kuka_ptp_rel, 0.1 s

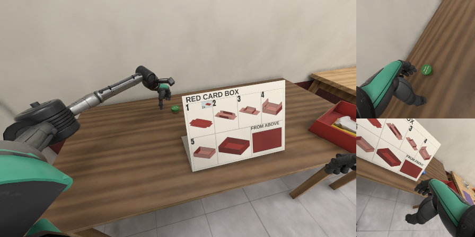R joints 8 50 9 139 55 -90 15, 402 -249 975, 1 -1 -100, 94 34 0, 72, tips 15 3 124, 21 90 125, 4 91 125, -12 91 121, -28 92 108. L joints 70 55 -62 75 60 -58 25, 643 375 908, -2 -1 -100, -100 -8 2, 76, tips 15 -1 124, 21 -92 125, 4 -92 125, -12 -93 122, -27 -90 109. Torso joints 255. Base. Head 25 35. Camera 130 37 1316, 67 35 -65, 42 -91 -5

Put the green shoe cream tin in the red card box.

R: GRIP(71.8)
L: PTP_REL {A1 0.61, A2 -3.64, A3 -0.22, A4 -4.99, A5 -0.52, A6 1.10, A7 -1.41}
L: GRIP(76.3)
